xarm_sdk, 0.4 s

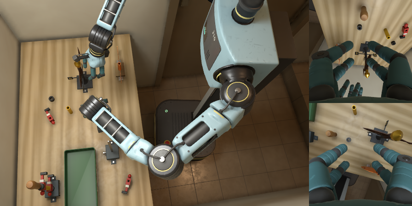R 555 -6 279, 26 12 -96, 43 -90 0, 45, tips 19 -31 131, 19 31 131, -19 31 131, -19 -31 131. L 530 154 255, 9 -33 -94, 96 28 0, 24, tips 19 20 131, 19 -20 131, -19 -20 131, -19 20 131. Base. Camera 371 523 1300, -7 -35 -93, -100 1 8
right.set_servo_cartesian([555.2, -6.4, 278.9, 179.9, -16.8, 25.4])
right.set_gripper_position(343)
right.move_thumb(18.6, -30.7, 131.4)
right.move_index(18.6, 30.5, 131.0)
right.move_middle(-18.6, 30.6, 131.0)
right.move_ring(-18.6, -30.5, 131.0)
left.set_servo_cartesian([530.3, 153.8, 254.7, -179.9, 20.2, 106.2])
left.set_gripper_position(185)
left.move_thumb(18.6, 20.2, 131.3)
left.move_index(18.6, -20.3, 130.8)
left.move_middle(-18.6, -20.3, 130.8)
left.move_ring(-18.6, 20.3, 130.8)
base.move(0.0, 0.0, 0.0)

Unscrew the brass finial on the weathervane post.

right.set_servo_cartesian([554.6, -6.3, 279.3, 179.8, -16.8, 25.4])
right.move_thumb(18.6, -30.7, 131.6)
right.move_index(18.6, 30.5, 131.4)
right.move_middle(-18.6, 30.5, 131.4)
right.move_ring(-18.6, -30.5, 131.4)
left.set_servo_cartesian([529.6, 154.0, 255.2, -180.0, 20.2, 106.2])
left.set_gripper_position(184)
left.move_thumb(18.6, 20.3, 131.8)
left.move_index(18.6, -20.6, 131.1)
left.move_middle(-18.6, -20.6, 131.1)
left.move_ring(-18.6, 20.5, 131.1)
base.move(60.8, 3.3, -5.5)
